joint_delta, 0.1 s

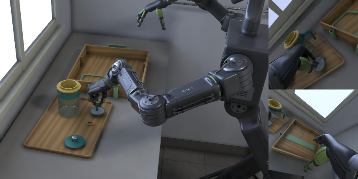R joints 98 55 -67 121 -105 97 -118, 447 -207 307, 0 0 -100, 100 0 0, 96, tips 15 -12 123, 21 106 124, 4 106 125, -13 107 122, -28 104 102. L joints 70 37 -78 94 42 -70 62, 581 149 61, 0 0 -100, -100 -1 0, 2, tips 15 -34 124, 16 -59 125, 6 -44 69, -10 -40 61, -21 -40 55. Torso joints 442. Camera 117 1432 991, 20 -83 -53, -96 -27 6

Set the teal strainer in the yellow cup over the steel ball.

L534504523516537459481498t501489496i502510496m500500498r500500498l500500499
